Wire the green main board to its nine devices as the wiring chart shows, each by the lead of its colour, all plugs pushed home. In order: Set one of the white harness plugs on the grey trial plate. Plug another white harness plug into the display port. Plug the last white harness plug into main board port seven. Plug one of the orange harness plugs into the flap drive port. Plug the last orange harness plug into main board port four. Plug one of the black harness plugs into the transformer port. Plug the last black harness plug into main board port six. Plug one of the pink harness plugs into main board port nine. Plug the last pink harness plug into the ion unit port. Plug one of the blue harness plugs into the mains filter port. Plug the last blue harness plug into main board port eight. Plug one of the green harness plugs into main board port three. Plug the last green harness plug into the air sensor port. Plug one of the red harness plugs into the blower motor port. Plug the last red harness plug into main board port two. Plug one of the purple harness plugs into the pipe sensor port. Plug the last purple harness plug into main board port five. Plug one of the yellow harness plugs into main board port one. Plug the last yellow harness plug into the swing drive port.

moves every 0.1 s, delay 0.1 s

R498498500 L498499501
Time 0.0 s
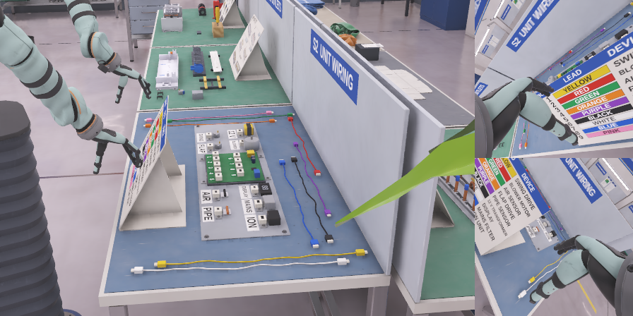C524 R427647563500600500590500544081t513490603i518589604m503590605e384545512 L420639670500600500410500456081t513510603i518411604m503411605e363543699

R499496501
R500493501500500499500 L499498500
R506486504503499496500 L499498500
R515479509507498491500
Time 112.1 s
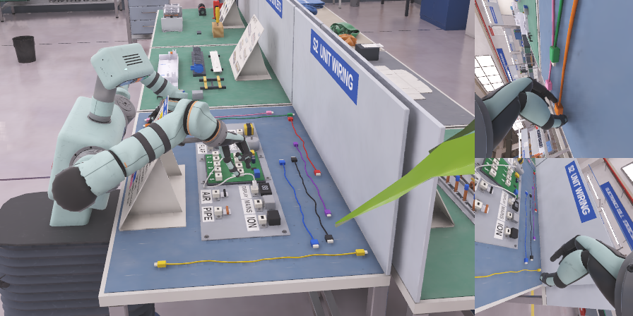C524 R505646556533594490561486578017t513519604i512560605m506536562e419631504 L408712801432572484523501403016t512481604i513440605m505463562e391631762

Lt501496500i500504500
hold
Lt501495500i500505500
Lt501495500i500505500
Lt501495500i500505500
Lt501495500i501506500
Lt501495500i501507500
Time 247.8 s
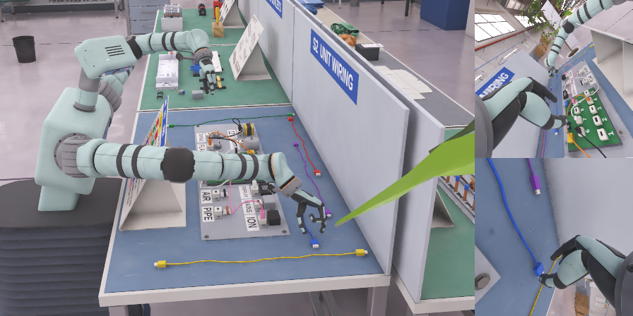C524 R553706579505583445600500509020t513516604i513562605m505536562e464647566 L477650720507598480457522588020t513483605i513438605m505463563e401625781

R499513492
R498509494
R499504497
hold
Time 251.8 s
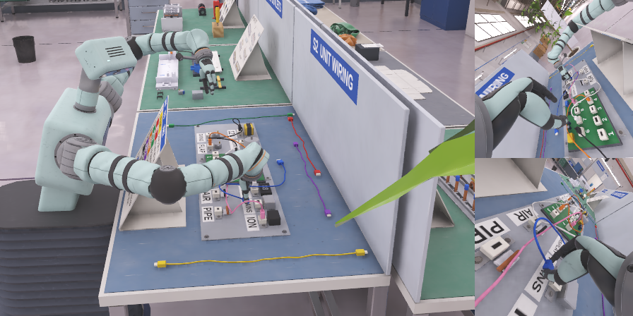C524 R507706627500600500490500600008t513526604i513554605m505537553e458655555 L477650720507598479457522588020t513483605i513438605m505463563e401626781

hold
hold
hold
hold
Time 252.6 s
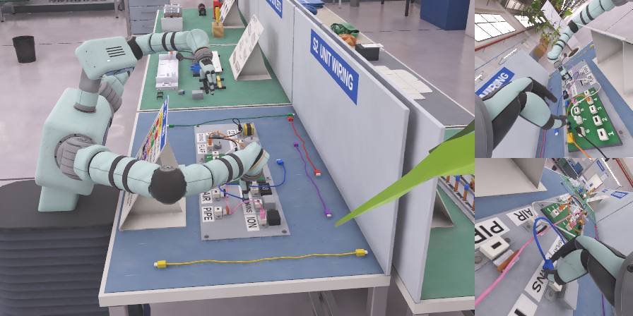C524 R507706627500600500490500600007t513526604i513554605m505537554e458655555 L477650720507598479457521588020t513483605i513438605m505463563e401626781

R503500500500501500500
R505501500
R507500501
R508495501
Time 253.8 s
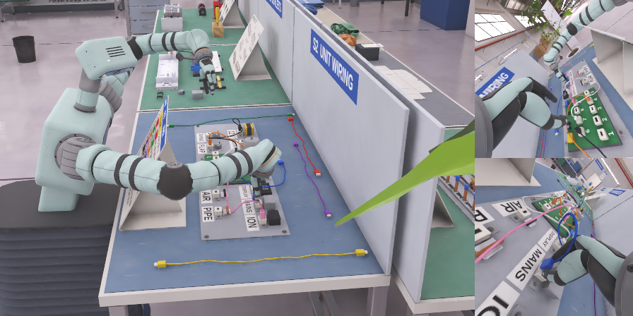C524 R515704628500600500491500600008t513526604i513554605m505537554e462656561 L477650720507598480457521588020t513483605i513438605m505463563e401626781

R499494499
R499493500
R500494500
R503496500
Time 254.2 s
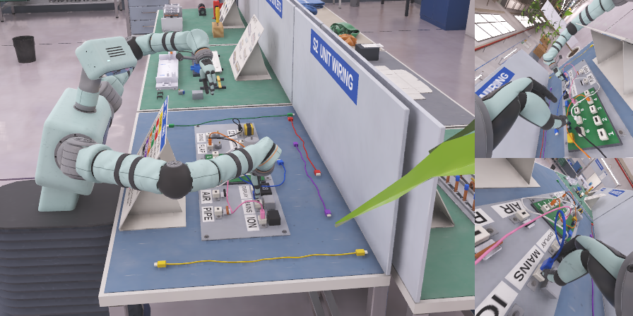C524 R515702628500600500491500600008t513526603i513554605m505537554e462655561 L477650720507598479457521588020t513483605i513438605m505463563e401626781

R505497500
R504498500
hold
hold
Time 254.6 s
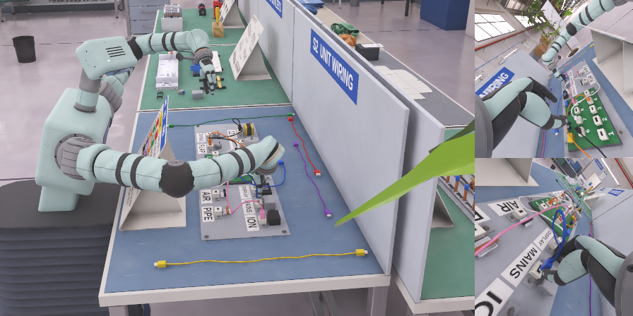C524 R517701628500600500491500600008t513526603i513554605m505537554e463655562 L477650720507598480457521588020t513483605i513438605m505463563e401626781

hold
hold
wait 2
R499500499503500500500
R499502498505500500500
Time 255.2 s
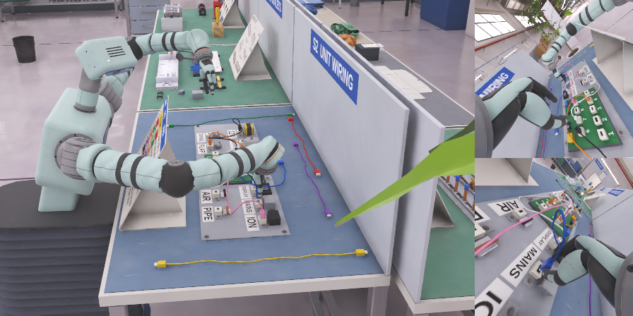C524 R517701628500600500491500600008t513526603i513554605m505537554e463655562 L477650720507598479457522588020t513483605i513438605m505463563e401626781

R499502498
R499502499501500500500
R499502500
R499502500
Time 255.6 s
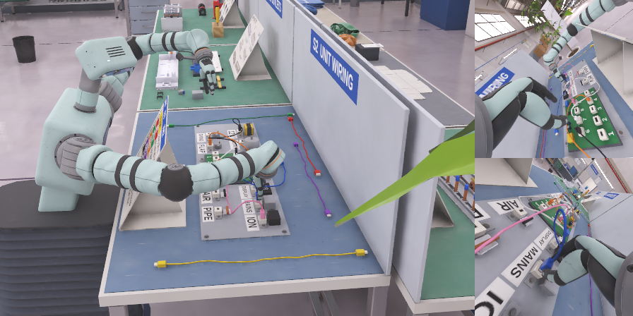C524 R518703628500600504491496600008t513526603i513554605m505537554e463657561 L477650720507598480457521588020t513483605i513438605m505463563e401626781

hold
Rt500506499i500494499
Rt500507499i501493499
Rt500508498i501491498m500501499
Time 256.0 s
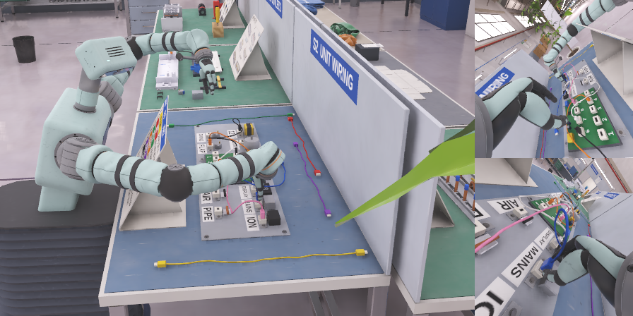C524 R518703628500600504491496600007t513526603i513554605m505537554e463658562 L477650720507598479457522588020t513483605i513438605m505463563e401626781

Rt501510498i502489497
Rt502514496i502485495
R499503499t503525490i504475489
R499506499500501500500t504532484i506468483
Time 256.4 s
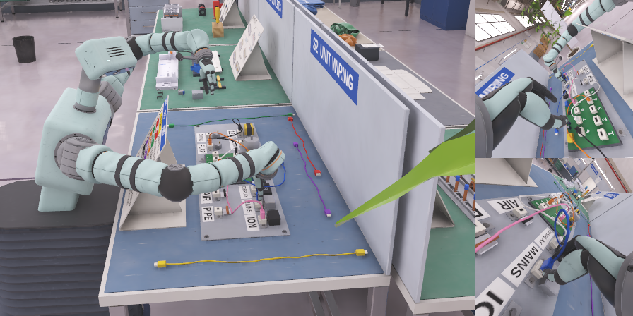C524 R518704628500600504491496600007t513527604i513554605m505538553e463658562 L477650720507598479457522588020t513483605i513438605m505463563e401626781

R498507500500505500500
R498507500500507500500i506468482
R497507499500500500500t506531484m500500499
R497507498500493501500
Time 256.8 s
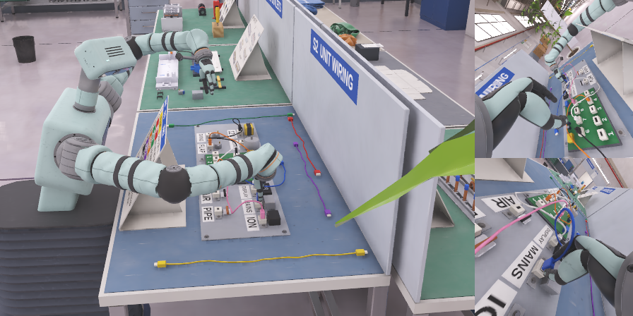C524 R518705628501600505497495600005t511528603i513554605m505538553e462658560 L477650720507598480457522588020t513483605i513438605m505463563e401626781

R499507498500489501500
R500507498499490500500
R501506499499499500500
R500505500500507500500
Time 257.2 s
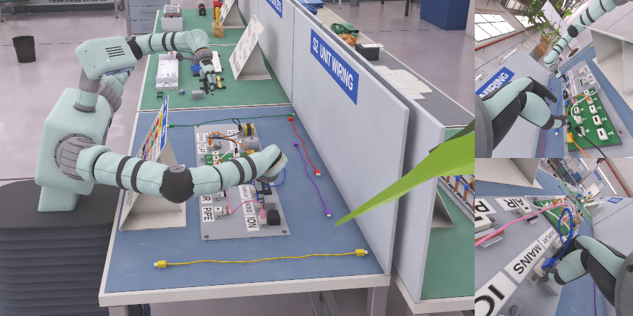C524 R518706628500600505485495599005t513528604i513553605m505538552e463660563 L477650720507598479457522588020t513483605i513438605m505463563e402626781

R498505500500507500500
R498506499500505500500
R498507499500501500500
R498507499499497501500
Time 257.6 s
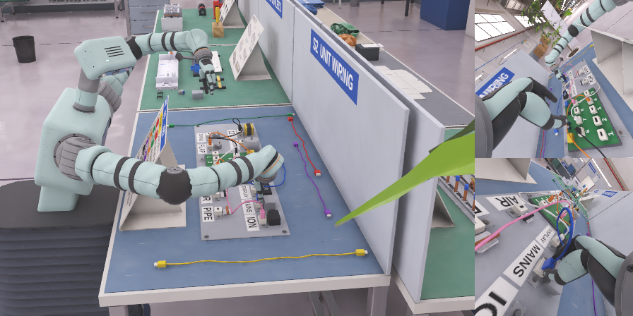C524 R518706628500600505494495600006t512527604i513553605m505538552e462660561 L477650720507598480457522588020t513483605i513438605m505463563e402626781

R499508499
hold
hold
hold
R499501499500500500500t503523490i504476490
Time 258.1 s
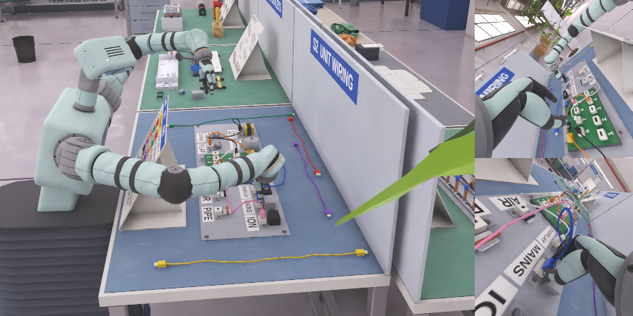C524 R518706628500600505491495600006t512527604i513553605m505538552e463660562 L477650720507598479457522588020t513483605i513438605m505463563e402626781

R499502499t501507498i501493498
Rt500499500i500501500
R498499499i499501500
R499487499t500498500i500501500
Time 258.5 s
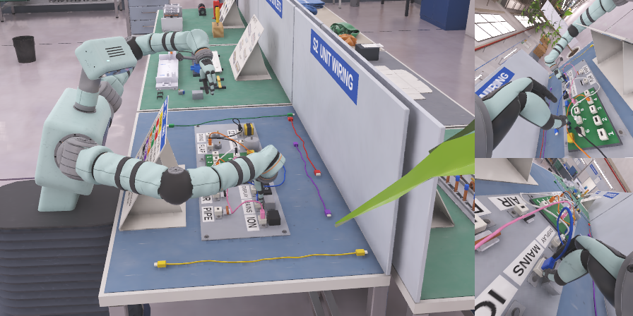C524 R518706628500600505491495600008t512526604i513555605m505538552e463660562 L477650720507598479457522588020t513483605i513438605m505463563e402626781

R501471498499501499500t500498500i500501500
R500454495498504496500t500492500i500505500m500499502
R496445491497508494500i499506500m500499505
R487446484495515491500i500504500m500498506e481464476
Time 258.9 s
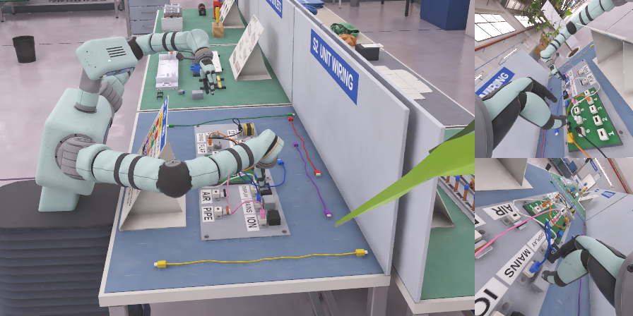C524 R518692626504600502496498600014t512522604i513558605m505537553e462654560 L477650720507598479457522588020t513483605i513438605m505463563e401626781

R478452476495521490500m500499506
R469459471498524495500t501499501m500500505
R464464469502526501500
R462464470505527505500m500501502
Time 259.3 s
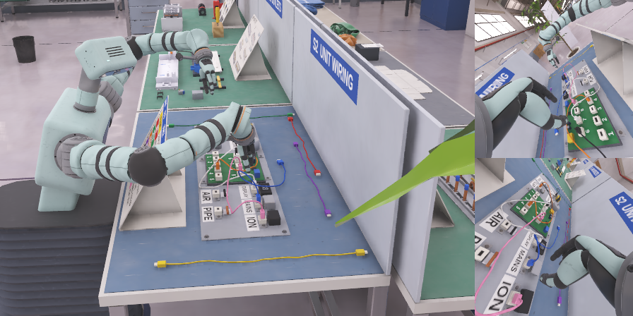C524 R508672615514599494528502596019t512517604i513561605m505536561e449639546 L477650720507598479457522588020t513483605i513438605m505463563e401626781

R461464472507526507500
R463464474508526507500m500500501
R466466477506526505500
R473474483504521503500
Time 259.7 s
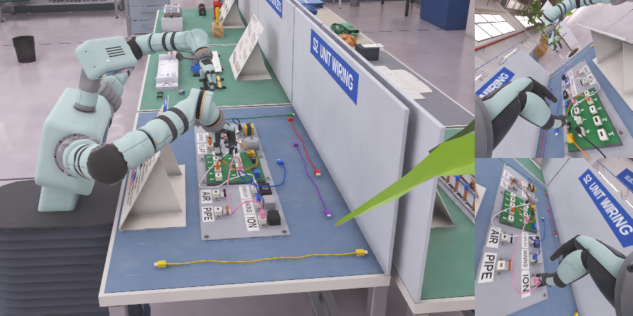C524 R492657604505600501564496577019t513517605i513561605m505537562e429631533 L477650720507598479457522588020t513483605i513438605m505463563e401626781

R483483490502514502500
R492491495500507501500
hold
hold
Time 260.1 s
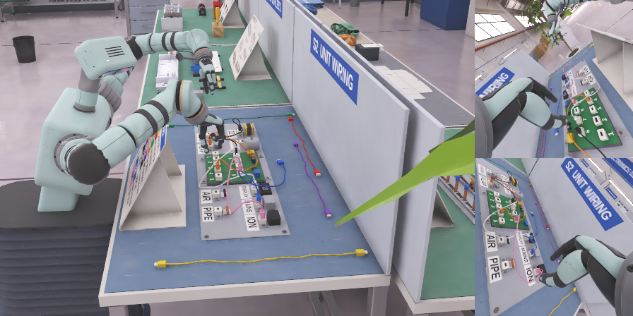C524 R486651600504600503577495564019t513517605i513561605m505536562e420629530 L477650720507598480457521588020t513483605i513438605m505463563e402625781

hold
B500501499
B502508491
B507522477
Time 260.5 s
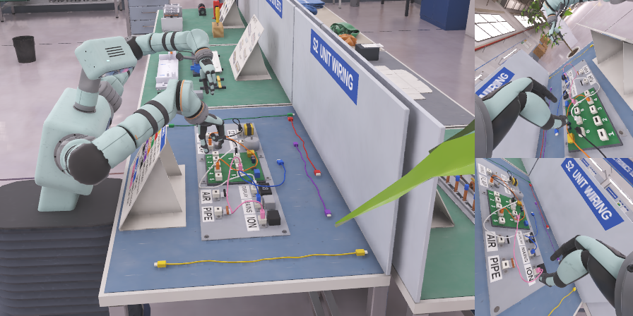C524 R485651599504600503577495564019t513517605i513561605m505536562e420629530 L478650720507598480458521588020t513483605i513438605m505463563e402626781

B511536462
B515546451
B517551447
B516550448
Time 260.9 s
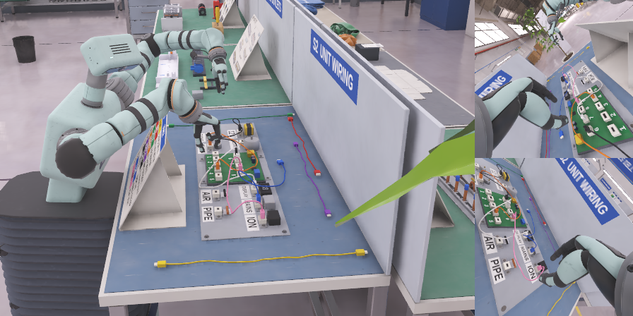C524 R482651602504600502584496554019t513517605i513561605m505536562e411629539 L489650722504598479469522593020t513483605i513438605m505463563e418626790

B513543454
B510531465
B505517481
hold
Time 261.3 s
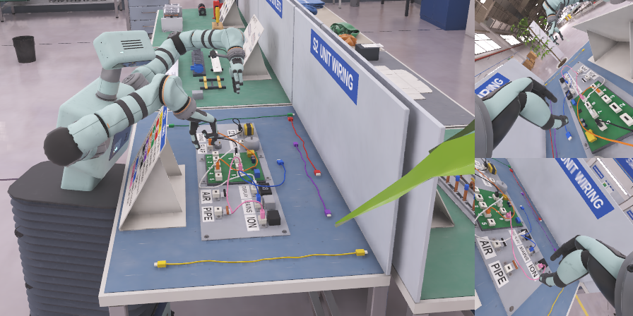C524 R480650605504600501590496543019t513517605i513561605m505536562e399629552 L502650723501598478481522596020t513483605i513438605m505463563e442625799

hold
hold
hold
hold
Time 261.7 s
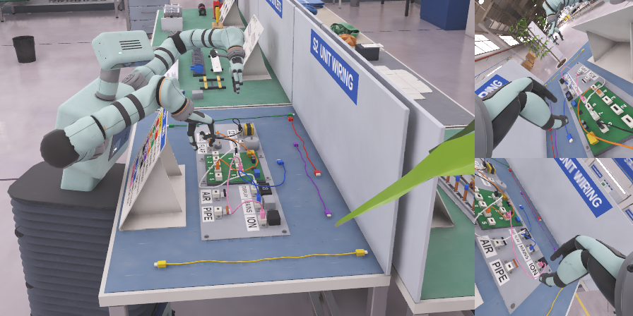C524 R479651603504600502590495543019t513517605i513561605m505536562e398629553 L501650722502598479481521596020t513483605i513438605m505463563e443625800

hold
hold
hold
hold
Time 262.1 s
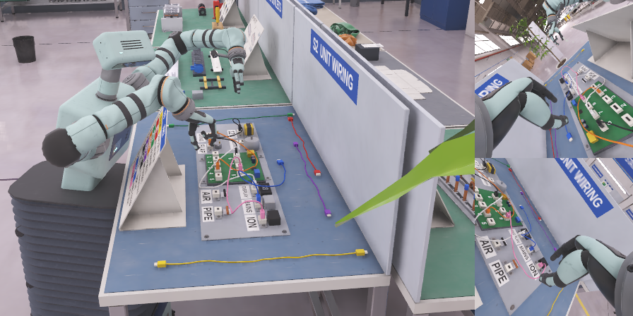C524 R479651604504600501590496543019t513517605i513561605m505536562e398629553 L501650722502598478481521596020t513483605i513438605m505463563e443626800

L499499500500501499500
L499501499500506497500
L499503498501512494500
L501506497502519490500
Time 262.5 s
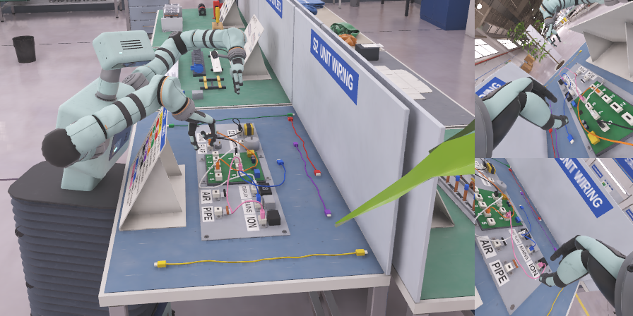C524 R479651604504600501590496543019t513517605i513561605m505536562e398629553 L501651722503598478488522597020t513483605i513438605m505463563e444626800

L502507496502525487500
L503508495502527485500
L504508495502527485500
L504507496502527485500
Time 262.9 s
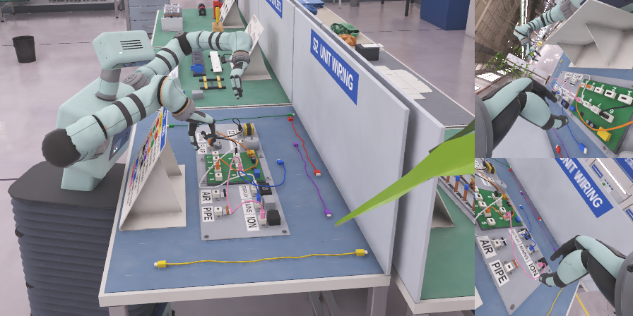C524 R479651604504600501590496543019t513517605i513561605m505536562e398629553 L503655720515596478528517594020t513483605i513438605m505463563e449625797

L505506496503527485500
L506506495503527485500
L507506494503527485500e517496483
L507506494503527486500e517496482
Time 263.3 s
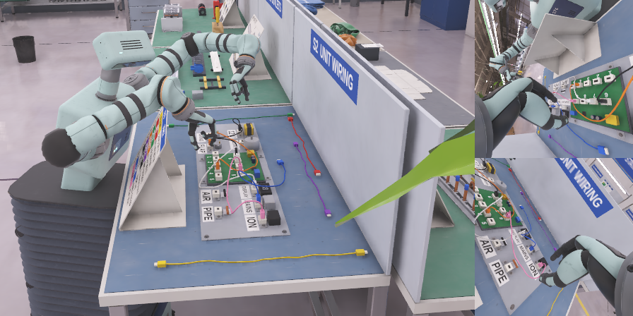C524 R479651604504600501590496543019t513517605i513561605m505536562e398629553 L507658718526593473566503575020t513483605i513438605m505463563e456625791

L507506493503527486500e517497481
L508506493503528486500e517497480
L508506493503528487500
L508506493504528488500
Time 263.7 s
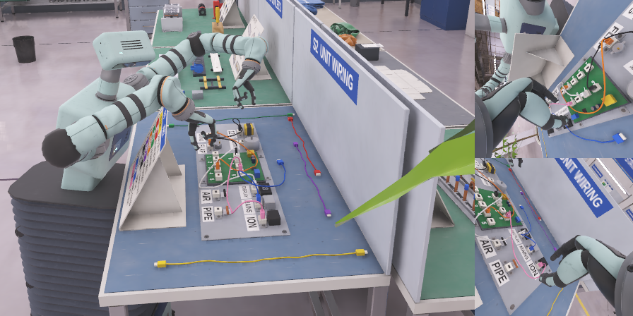C524 R479651604504600501590496543019t513517605i513561605m505536562e398629553 L510661715531589466588487546020t513483605i513438605m505463563e462624784

L508506493504528489500
L508506492503529490500
L508507492503529491500
L508507492503530491500
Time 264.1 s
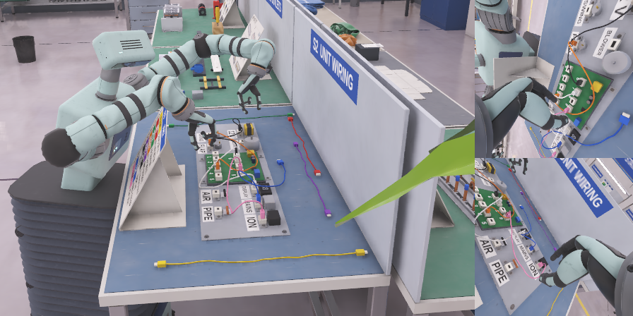C524 R479651604504600501590496543019t513517605i513561605m505536562e398629553 L515665711527585455595469498020t513483605i513438605m505463563e469623775

L508507492503530492500
L507507492504530493500
L508508492504530494500
L508508493504530495500
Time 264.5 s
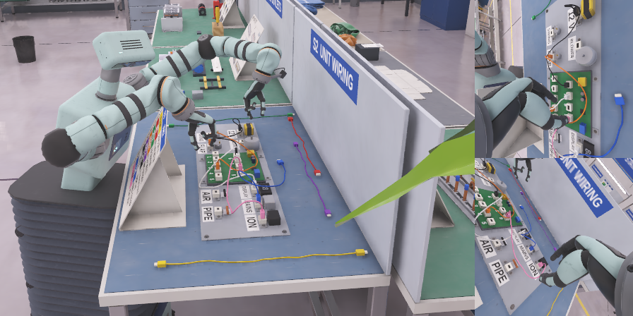C524 R479651604504600501590496543019t513517605i513561605m505536562e398629553 L518668707514585450580460455020t513483605i513438605m505463563e473621764

L507508493504530496500
L507508493504530497500
L508509493504530497500
L508510494504531498500
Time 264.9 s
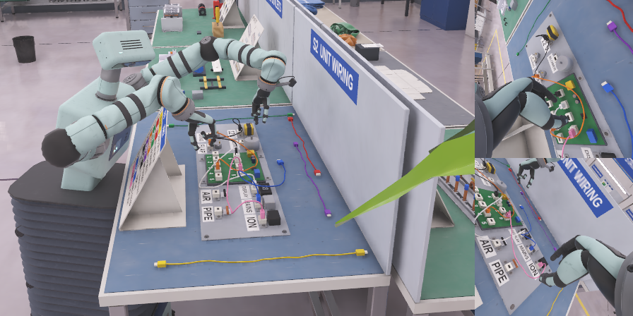C524 R479651604504600501590496543019t513517605i513561605m505536562e398629553 L522673704495588453549461422020t513483605i513438605m505463563e477620752

L507510494505531499500
L508510495505530500500
L508510495505530500500
L508510495506530500500
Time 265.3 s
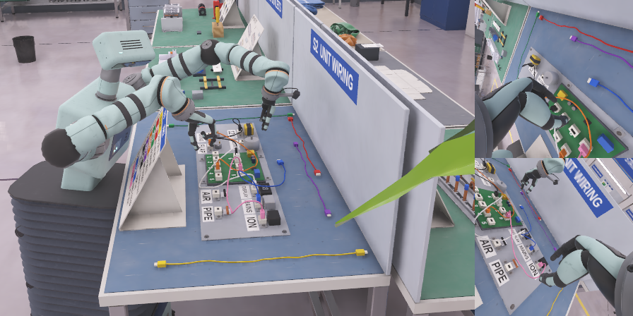C524 R479651604504600501590496543019t513517605i513561605m505536562e398629553 L525677701478591464513466407020t513483605i513438605m505463563e478620741

L508511496507530501500
L509511496508530502500
L509511497508530502500
L510512497508529501500
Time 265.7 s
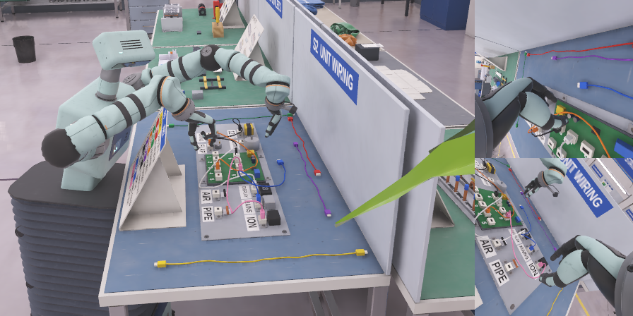C524 R479651604504600501590496543019t513517605i513561605m505536562e398629553 L529683700463592491465477409020t513483605i513438605m505463563e479623730

L511513497509529501500
L512514497511529501500
L512515498512528501500
L513518498513528500500
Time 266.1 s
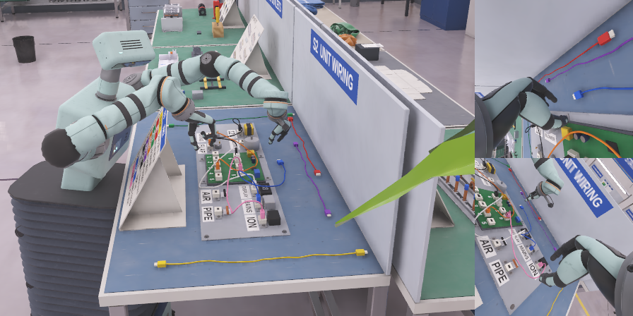C524 R479651604504600501590496543019t513517605i513561605m505536562e398629553 L535689699463590522429488430020t513483605i513438605m505463563e479626723

L513521498513526499500
L510522500511520499500
L506520502507513499500
L502513502503507499500
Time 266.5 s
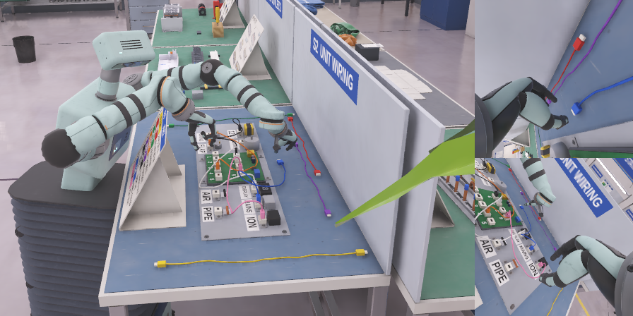C524 R479651604504600501590496543019t513517605i513561605m505536562e398629553 L540699699475583549410498457020t513483605i513438605m505463563e480632717

L500505502
L499500502500500499500
hold
hold
